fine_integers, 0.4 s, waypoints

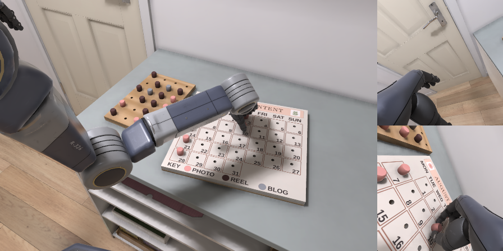R 500 -494 796, 7 -29 -95, 97 23 0, 6, tips 16 31 124, 17 59 125, 6 45 63, -10 43 56, -22 42 51. L 514 207 1006, 0 0 -100, -100 0 0, 96, tips 15 12 123, 21 -106 124, 4 -106 125, -13 -107 122, -28 -104 102. Base. Camera -80 -486 1353, 69 18 -70, 23 -97 -3
50025,-49447,79595,17928,22653,-2682,613,1556,3087,12416,1675,5902,12515,634,4497,6299,-1025,4296,5624,-2174,4180,5129,51409,20717,100592,22203,-22202,-19,9600,1503,1200,12308,2111,-10567,12423,401,-10621,12530,-1256,-10690,12154,-2816,-10437,10222,0,0,0

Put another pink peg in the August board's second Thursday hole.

50042,-49387,80088,17932,22685,-2690,1136,1547,2642,12444,1668,6280,12548,633,4503,6296,-1051,4292,5600,-2107,4119,5170,51416,20695,100603,22209,-22199,-13,9600,1501,1199,12308,2112,-10567,12423,401,-10621,12529,-1257,-10690,12154,-2817,-10437,10222,-3,1,0
